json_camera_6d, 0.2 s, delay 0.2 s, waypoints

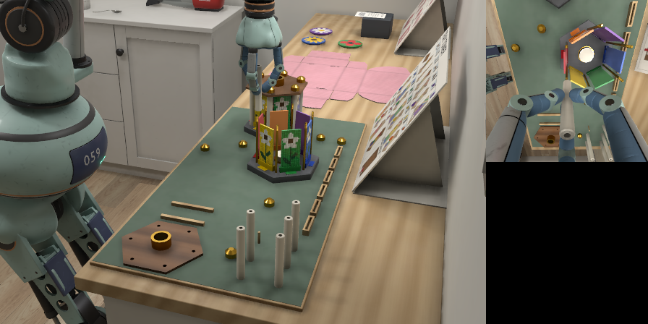R 32 -159 1225, 0 88 47, 65 35 -67, 8, tips 0 -12 146, 11 6 146, -11 6 147. Base. Camera 634, 0 -89 -46
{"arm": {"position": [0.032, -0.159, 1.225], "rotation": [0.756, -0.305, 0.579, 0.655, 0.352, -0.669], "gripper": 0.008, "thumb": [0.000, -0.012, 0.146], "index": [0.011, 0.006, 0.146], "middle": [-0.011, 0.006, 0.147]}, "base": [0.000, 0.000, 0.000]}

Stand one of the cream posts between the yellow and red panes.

{"arm": {"position": [0.031, -0.147, 1.231], "rotation": [0.755, -0.306, 0.580, 0.655, 0.352, -0.668], "gripper": 0.000, "thumb": [0.000, -0.005, 0.142], "index": [0.000, 0.000, 0.140], "middle": [0.000, -0.001, 0.140]}, "base": [0.000, 0.000, 0.000]}
